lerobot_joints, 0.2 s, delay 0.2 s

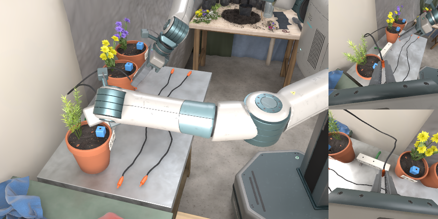R joints 102 14 -108 93 -116 72 90, 755 -18 168, 58 -5 -81, -7 -100 2, 11. L joints 91 36 -82 47 -53 78 -58, 819 253 242, 16 -71 -69, -93 -35 14, 11. Torso joints 627. Base. Camera 675 1020 879, -2 -77 -63, -100 4 -1
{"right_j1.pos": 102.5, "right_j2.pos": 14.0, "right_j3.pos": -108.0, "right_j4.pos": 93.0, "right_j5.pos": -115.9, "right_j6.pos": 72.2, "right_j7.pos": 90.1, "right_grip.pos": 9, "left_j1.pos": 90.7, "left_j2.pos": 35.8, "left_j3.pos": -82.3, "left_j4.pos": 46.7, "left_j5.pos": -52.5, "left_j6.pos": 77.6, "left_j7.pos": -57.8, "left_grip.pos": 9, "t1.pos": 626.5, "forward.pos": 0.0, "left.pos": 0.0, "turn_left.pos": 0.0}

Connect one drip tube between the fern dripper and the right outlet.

{"right_j1.pos": 94.3, "right_j2.pos": 10.1, "right_j3.pos": -114.6, "right_j4.pos": 87.6, "right_j5.pos": -142.6, "right_j6.pos": 71.9, "right_j7.pos": 106.7, "right_grip.pos": 0, "left_j1.pos": 82.7, "left_j2.pos": 38.9, "left_j3.pos": -75.9, "left_j4.pos": 52.3, "left_j5.pos": -49.5, "left_j6.pos": 63.0, "left_j7.pos": -64.7, "left_grip.pos": 0, "t1.pos": 626.3, "forward.pos": 0.0, "left.pos": 0.1, "turn_left.pos": 0.0}
